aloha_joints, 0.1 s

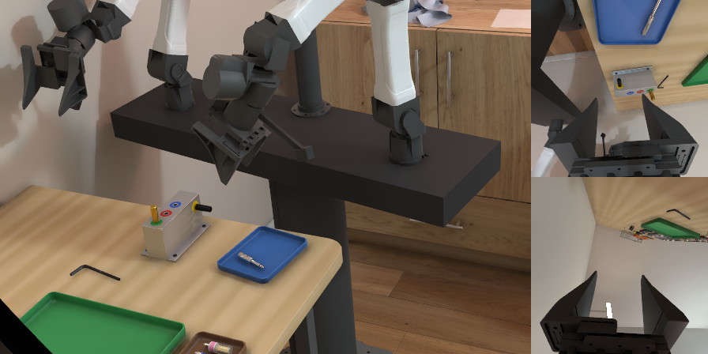R joints -9 -22 148 -24 63 -15, 437 -289 217, 93 32 -19, -35 92 -17, 75. L joints 21 2 112 44 62 -54, 366 134 145, 15 -55 -82, 98 18 6, 75. Camera 1385 1084 888, -66 -57 -48, -60 79 -11
[0.360, 0.037, 1.956, 0.762, 1.086, -0.951, 1.00, -0.151, -0.382, 2.586, -0.417, 1.096, -0.270, 1.00]

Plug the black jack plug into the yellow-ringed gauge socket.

done
